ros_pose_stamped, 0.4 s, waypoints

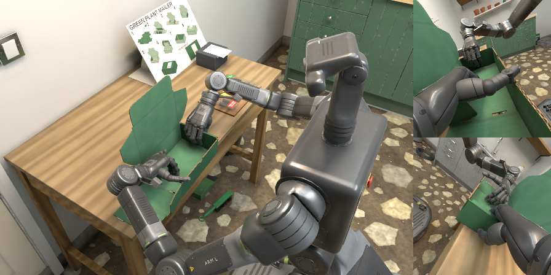R 471 -120 871, -2 17 -98, -5 98 17, 4, tips 15 44 122, 21 63 124, 4 64 123, -12 64 121, -27 67 109. L 460 65 861, -26 -41 -87, -19 91 -37, 15, tips 108 -29 73, 21 -57 126, 4 -61 125, -12 -66 121, -39 -120 89. Base. Camera -45 657 1767, 39 -61 -69, -85 -53 0
right_pose: {position: {x: 0.4707, y: -0.1196, z: 0.8709}, orientation: {x: 0.023, y: -0.996, z: -0.087, w: 0.006}}
right_gripper: {position: 0.0039}
right_thumb: {thumb_x: 0.0154, thumb_y: 0.0445, thumb_z: 0.1215}
right_index: {index_x: 0.0209, index_y: 0.0630, index_z: 0.1242}
right_middle: {middle_x: 0.0038, middle_y: 0.0638, middle_z: 0.1233}
right_ring: {ring_x: -0.0123, ring_y: 0.0638, ring_z: 0.1213}
right_little: {little_x: -0.0273, little_y: 0.0668, little_z: 0.1087}
left_pose: {position: {x: 0.4600, y: 0.0649, z: 0.8610}, orientation: {x: 0.066, y: -0.965, z: 0.204, w: 0.150}}
left_gripper: {position: 0.0146}
left_thumb: {thumb_x: 0.1078, thumb_y: -0.0294, thumb_z: 0.0726}
left_index: {index_x: 0.0207, index_y: -0.0572, index_z: 0.1256}
left_middle: {middle_x: 0.0038, middle_y: -0.0608, middle_z: 0.1254}
left_ring: {ring_x: -0.0125, ring_y: -0.0655, ring_z: 0.1213}
left_little: {little_x: -0.0388, little_y: -0.1201, little_z: 0.0887}
base: {forward: 0.0000, left: 0.0000, turn_left: 0.000}

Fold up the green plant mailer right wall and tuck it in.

right_pose: {position: {x: 0.4713, y: -0.1168, z: 0.8709}, orientation: {x: 0.017, y: -0.999, z: -0.047, w: 0.005}}
right_gripper: {position: 0.0000}
right_thumb: {thumb_x: 0.0184, thumb_y: 0.0677, thumb_z: 0.1095}
right_index: {index_x: 0.0208, index_y: 0.0519, index_z: 0.1201}
right_middle: {middle_x: 0.0040, middle_y: 0.0590, middle_z: 0.1214}
right_ring: {ring_x: -0.0124, ring_y: 0.0598, ring_z: 0.1203}
right_little: {little_x: -0.0273, little_y: 0.0644, little_z: 0.1085}
left_pose: {position: {x: 0.4586, y: 0.0638, z: 0.8524}, orientation: {x: 0.067, y: -0.962, z: 0.211, w: 0.162}}
left_gripper: {position: 0.0153}
left_thumb: {thumb_x: 0.1051, thumb_y: -0.0289, thumb_z: 0.0780}
left_index: {index_x: 0.0207, index_y: -0.0571, index_z: 0.1256}
left_middle: {middle_x: 0.0037, middle_y: -0.0609, middle_z: 0.1254}
left_ring: {ring_x: -0.0124, ring_y: -0.0659, ring_z: 0.1219}
left_little: {little_x: -0.0390, little_y: -0.1198, little_z: 0.0888}
base: {forward: 0.0000, left: 0.0001, turn_left: 0.001}
